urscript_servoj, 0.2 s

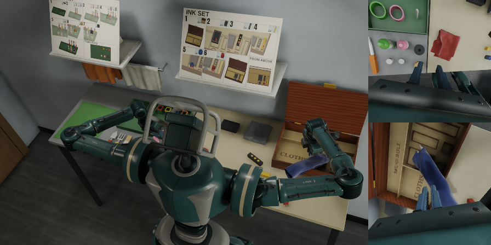R joints 101 71 -110 104 88 -73 92, 454 -369 139, 12 1 -99, -85 -52 -11, 8. L joints 54 94 -56 136 94 -73 32, 317 307 181, 14 -21 -97, -18 -97 19, 33. Torso joints 429. Base. Camera -568 -419 1512, 56 36 -75, 39 -91 -15
servoj([1.7562, 1.2318, -1.9178, 1.8189, 1.5300, -1.2799, 1.6115]) # right
rq_move(236) # right
servoj([0.9504, 1.6388, -0.9792, 2.3678, 1.6453, -1.2718, 0.5651]) # left
rq_move(178) # left
set_torso([0.429])
set_base([0.000, 0.000, 0.0000])

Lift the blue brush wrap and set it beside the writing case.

servoj([1.7371, 1.2006, -1.9131, 1.7450, 1.5961, -1.2970, 1.4928]) # right
rq_move(189) # right
set_base([0.000, 0.000, 0.0001])
